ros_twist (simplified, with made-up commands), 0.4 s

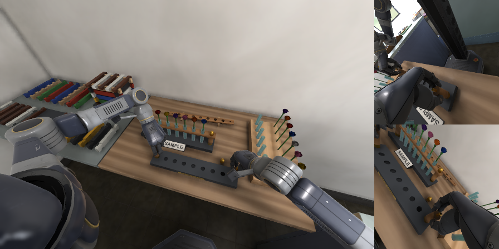R 416 -94 84, -1 0 -100, 92 38 -1, 17, tips 15 30 124, 24 62 126, 6 63 125, -10 42 57, -22 41 51. L 419 257 84, 0 -1 -100, 64 77 -1, 18, tips 15 -30 124, 24 -63 125, 6 -63 126, -10 -43 56, -22 -42 51. Base. Camera 111 23 631, 66 19 -73, 27 -96 0

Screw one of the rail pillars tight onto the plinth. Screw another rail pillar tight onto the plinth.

right_twist: {linear: {x: 0.002, y: 0.001, z: 0.000}, angular: {x: -0.01, y: -0.01, z: -0.61}}
right_gripper: {position: 0.004}
right_thumb: {thumb_x: -0.003, thumb_y: -0.018, thumb_z: 0.004}
right_index: {index_x: 0.003, index_y: 0.014, index_z: 0.003}
right_middle: {middle_x: 0.000, middle_y: 0.011, middle_z: 0.003}
right_ring: {ring_x: 0.000, ring_y: 0.000, ring_z: 0.000}
right_little: {little_x: 0.000, little_y: 0.000, little_z: 0.000}
left_twist: {linear: {x: 0.000, y: 0.000, z: 0.000}, angular: {x: 0.00, y: 0.00, z: -0.56}}
left_gripper: {position: 0.004}
left_thumb: {thumb_x: -0.001, thumb_y: 0.021, thumb_z: 0.006}
left_index: {index_x: 0.002, index_y: -0.013, index_z: 0.004}
left_middle: {middle_x: 0.000, middle_y: -0.009, middle_z: 0.004}
left_ring: {ring_x: 0.000, ring_y: 0.000, ring_z: 0.000}
left_little: {little_x: 0.000, little_y: 0.000, little_z: 0.000}
cmd_vel: {linear: {x: 0.000, y: 0.000}, angular: {z: 0.000}}
